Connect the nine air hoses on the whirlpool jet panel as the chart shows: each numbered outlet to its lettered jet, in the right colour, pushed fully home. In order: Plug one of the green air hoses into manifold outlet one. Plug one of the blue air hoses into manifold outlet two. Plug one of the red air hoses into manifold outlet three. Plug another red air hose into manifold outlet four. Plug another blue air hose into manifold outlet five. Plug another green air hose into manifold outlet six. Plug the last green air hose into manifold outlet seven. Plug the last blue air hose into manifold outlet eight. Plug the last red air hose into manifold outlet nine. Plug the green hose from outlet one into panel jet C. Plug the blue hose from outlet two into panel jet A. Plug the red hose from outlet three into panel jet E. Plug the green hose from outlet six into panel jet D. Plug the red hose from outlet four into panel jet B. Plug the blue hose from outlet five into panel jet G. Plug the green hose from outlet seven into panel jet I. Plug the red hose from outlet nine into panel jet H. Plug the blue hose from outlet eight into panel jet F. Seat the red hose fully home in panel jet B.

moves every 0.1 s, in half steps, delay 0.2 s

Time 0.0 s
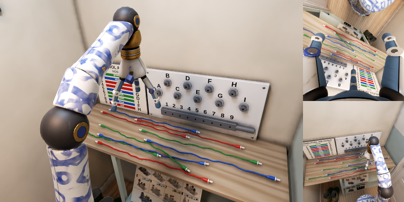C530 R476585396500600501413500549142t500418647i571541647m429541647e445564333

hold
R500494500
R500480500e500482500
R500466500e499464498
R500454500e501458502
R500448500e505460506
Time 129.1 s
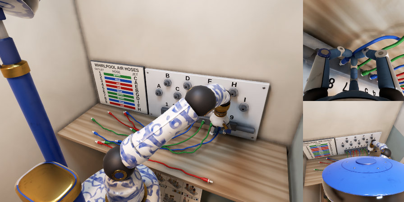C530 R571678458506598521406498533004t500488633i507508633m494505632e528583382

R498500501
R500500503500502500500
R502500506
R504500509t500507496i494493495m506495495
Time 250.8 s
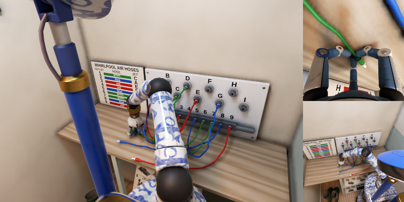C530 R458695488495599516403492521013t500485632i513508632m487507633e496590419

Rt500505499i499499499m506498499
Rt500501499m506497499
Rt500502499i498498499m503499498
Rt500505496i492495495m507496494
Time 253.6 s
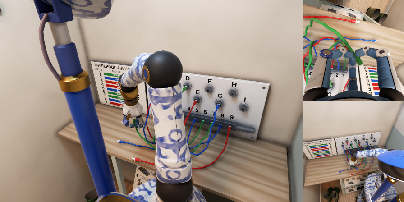C530 R469643438501599517430488570003t500492632i511506633m493501632e499547360

R609486483498524501500
R608490489499522498500
R609494493499522498500
R610496495500522500500
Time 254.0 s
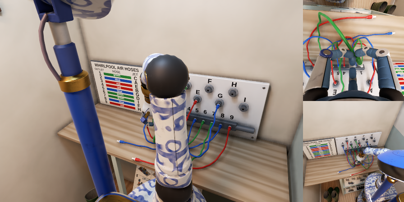C530 R492640432502599516443488581003t500492632i511506633m493501632e501546348

R609496497500522500500
R609498500499522498500
R608502503499522498500
R608504506502522499500
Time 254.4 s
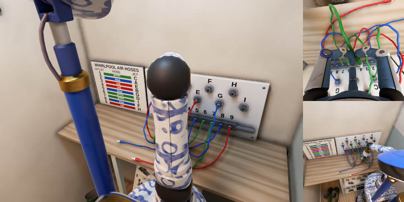C530 R516638431504599516457487589002t500492632i512506633m493501632e502546347

R608504506502522499500
R609506507502524499500
R609508510502522499500
R608508513502520499500
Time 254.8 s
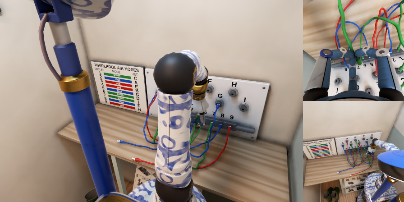C530 R540639432506599515473487595002t500492632i512506633m493501632e507546353

R607510514502516499500
R609514517502510499500
R606516520
R598518523
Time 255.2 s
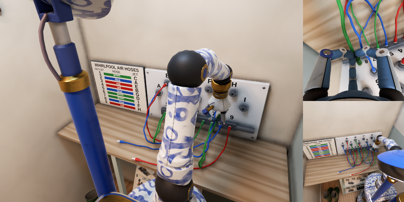C530 R564641435508599515488486598002t500492632i512506633m493501632e515549364

R585520522
R561518520
R535512517
R514506509t500508494i485492489m513496490
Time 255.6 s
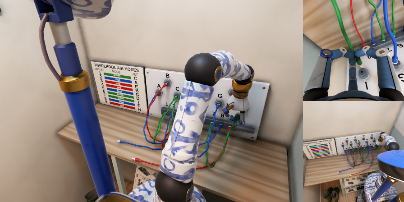C530 R583644439508599515489486598002t500493632i512506633m493501632e528555375

Rt500507495i486493490m512496491
Rt500503497i490495494m508499495
hold
hold
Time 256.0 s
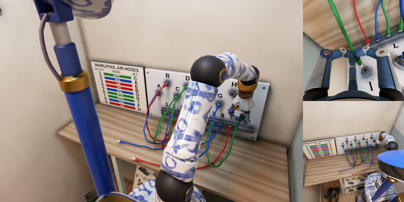C530 R590647441508599515489486598002t500493632i512506633m493501632e531558378

hold
hold
hold
hold
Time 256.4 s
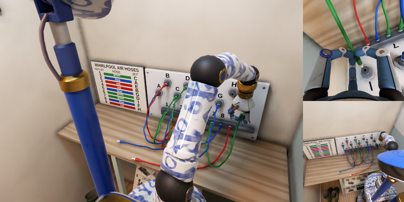C530 R590647441509598515489486598003t500492632i512505633m493501632e531557378

R504498509496498501500
R510498517494496502500
R512500521495496504500
R513498518494496505500
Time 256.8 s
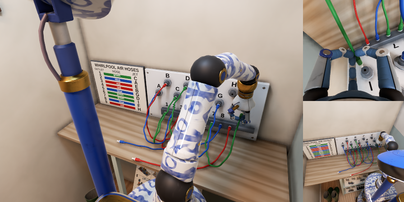C530 R590646442508599514488487598003t500492632i512505633m493501632e531558379

R513496518492496503500
R511498519494496502500
R508498511
hold
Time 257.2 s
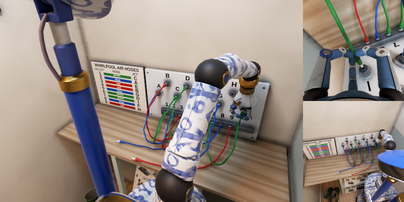C530 R593646446505599509486492599003t500492632i512505633m493501632e535563384

hold
hold
R502500506501500502500
R504500509
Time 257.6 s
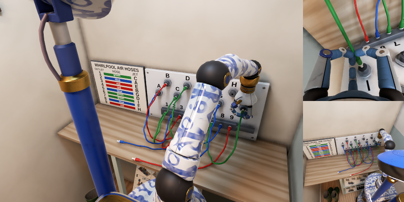C530 R594646448505600508485493599003t500492632i512505633m493501632e537564386

R505502511
R505500511
R504500509t500505497
Rt500506496i488495492m510498493
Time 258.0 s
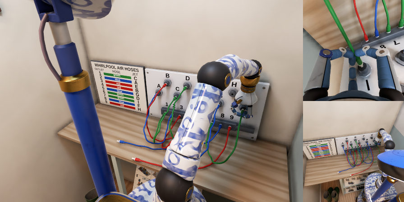C530 R595646449504600508485492599003t500492632i512505633m493501632e538566387

Rt500507495i486494491m511497492
Rt500508495i485493490m513497491
R502498506t500511492i481491486m516495487
R506498515t500517487i475488477m522491478
R510500525t500518485i473487474m524490475
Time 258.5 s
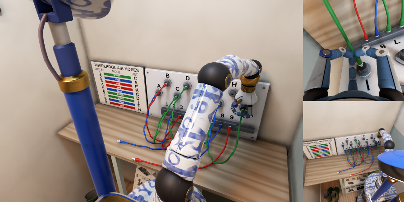C530 R595646450504600508485492599003t500491632i512505633m493500632e538566387

R513502528
R513500532
R512502531
R512502531
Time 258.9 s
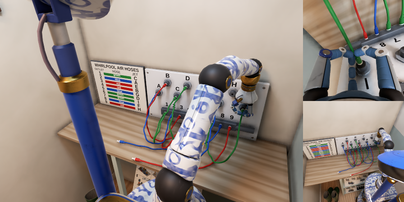C530 R597646452504600508485492599002t500491632i511504633m493499632e540569389

Rt500520485m523493477
R509502523
R501502509
R494502495
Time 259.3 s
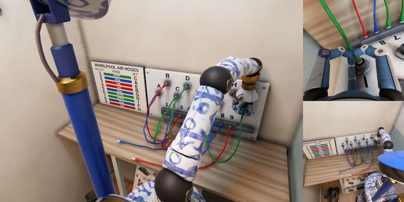C530 R597646454503600508485493599004t500489632i512501633m494496631e541571391

R496502495
hold
R501500504
hold
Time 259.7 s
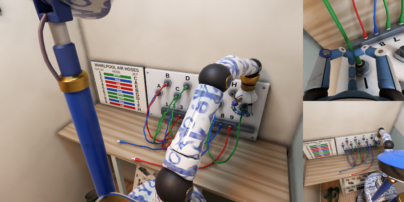C530 R596646452504600509485492598002t500491632i512503633m494498631e539568389

Ri473489475m522491477
Rt500512490i479492483m515495485
Rt500499498i494501494m500503496
Rt500489502i505507499m489510501
Rt500487502i506508499m487511502
Rt500488501i506509500m486512503
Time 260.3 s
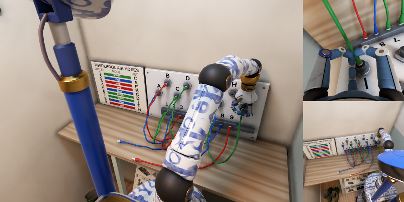C530 R596646452504600508485492598003t500491632i513503633m493499631e539568389

Rt500495500i504504501m490511503
Rt500500499i501501500m494508501
R500500500
Ri499499500m499503500
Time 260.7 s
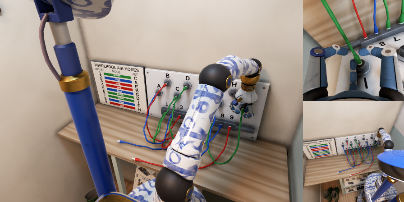C530 R596646453504600509485492599030t500477633i519512632m478512633e539568389

Rm501502500
Rm501501500
Rm502500500
Rm503500500
R499498498m503499500
R491490491498498501500m503499500
R480480482498494501500m504498500
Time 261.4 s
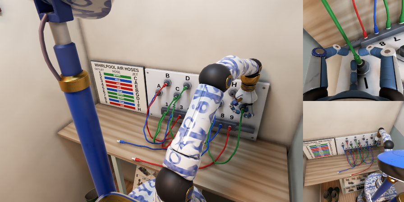C530 R597646453504600509485492599029t500479632i518511632m478513633e539568389

R454474467500482500500
R424476454500470500500m505499499
R402484447500464500500m501499499
R390496446501462502500
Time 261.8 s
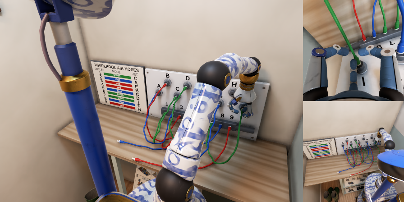C530 R592643449503600509478492597026t500479632i518511632m481512633e536563384

R382506452500462503500m499500500
R379512459498460501500m499500500
R378516465498460501500
R379520469500462503500
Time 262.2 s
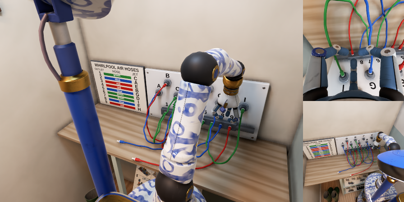C530 R568642438501599511452491587025t500479632i518511632m483511632e522552369

R378524475501462502500
R376526479501460502500
R377528483501460502500
R380530488501462502500
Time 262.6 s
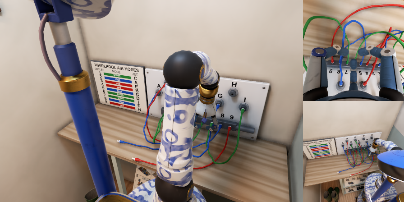C530 R544645431499599511431491572026t500479632i518511632m482511632e510547358

R378532492501462502500
R378534495503460500500
R380536501503460500500
R380540505503462500500
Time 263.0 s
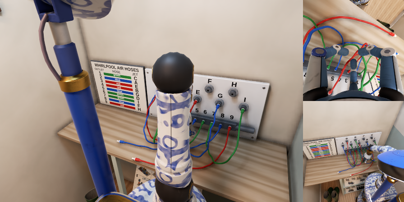C530 R513653428496599512411491545026t500479632i518511632m482511632e504546353

R383544513504462502500
R386548516506460501500
R402552519506460501500
R424552518506462501500
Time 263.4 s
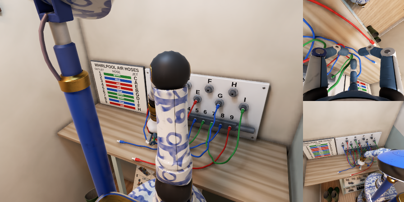C530 R487662429493599512402491516026t500479632i518511632m482511632e503547360

R452542512504474502500
R477530506504484502500
R492516503
hold
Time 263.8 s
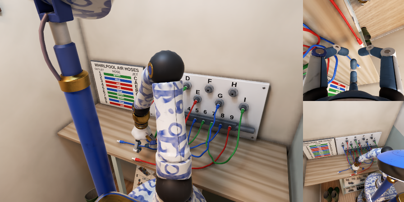C530 R469673432490599513401492490026t500479632i518511632m482511632e502551375

hold
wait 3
R503500500
hold
hold
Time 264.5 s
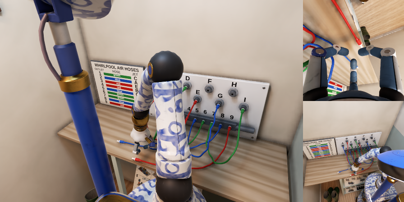C530 R468675432489598514401491486026t500479632i518511632m482511632e502552377

hold
R500512497500498500500
R501530494
R501550494
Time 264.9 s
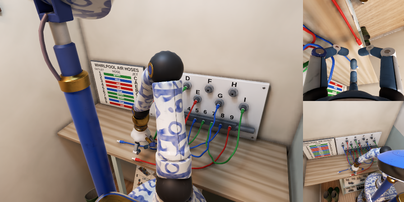C530 R469675433489598514401491486026t500479632i518511632m482511632e502552377

R501564494500498500500
R502564496
R500556497
R500538497
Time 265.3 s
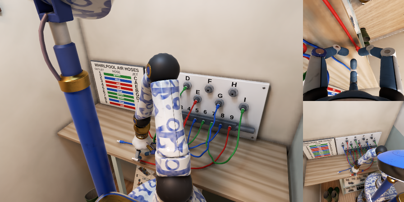C530 R469687431489599513402491485026t500479632i518511632m482511632e500556385

R502522499
hold
R500502500
hold
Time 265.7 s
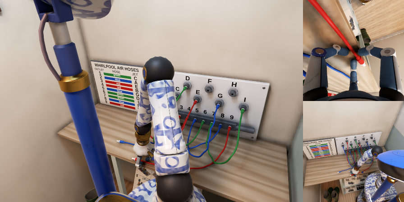C530 R469695431489598513402491485026t500479632i518511632m482511632e497560392

Rt500502500i498499500m502499500
Rt500505500i496498500m504497500
hold
Ri496498500m504497500
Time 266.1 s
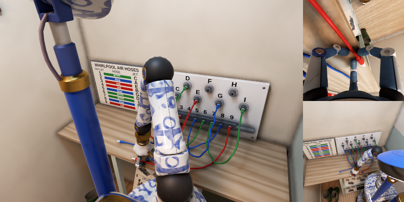C530 R469695431489598514402491485024t500480632i517510632m483510632e496561392

Rt500503500i496497500m504498500
Rm504498500
Rt500504500i496497500m504498500
Rt500504500i496497500m505498500
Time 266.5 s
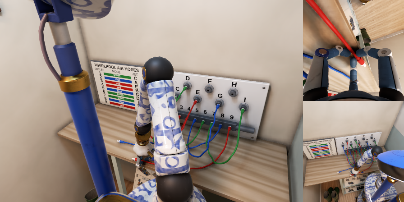C530 R469695431489598514402491485013t500485632i513508632m487507633e496561392

Rt500504500i496497500m505498500
Rt500505500i499499499m505497499
Rt500503500m506497499
Rt500503498i495497497m505498497
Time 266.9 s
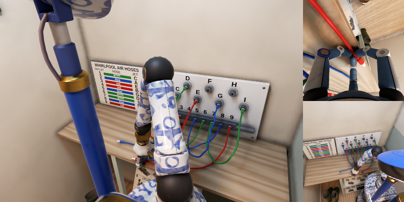C530 R469695431489598514402491485009t500487633i511507634m490505634e496560392

Rt500506495i489493493m510495492
Rt500510493i484490489m514493488
Rt500511492i484490488m515492487
Rt500510493m515493488
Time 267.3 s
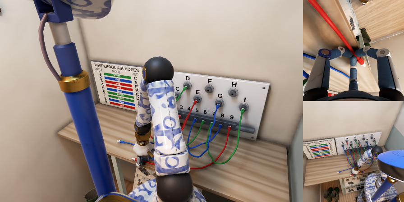C530 R469695431489598514402491485006t500489633i511507633m492504633e496560392

hold
hold
R502484499i484491488
R502464496500502500500m516493487
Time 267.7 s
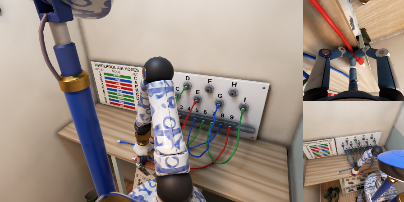C530 R469695431489598514402491485005t500490632i511506633m491503633e496560392

R506438488500510500500t500507496i488493492m512495492
R513418481497518500500t500504498i491495495m508497495
R524410472496526501500t500505496i490495493m510497493
R538410467496532501500t500507495i488494491m512496491
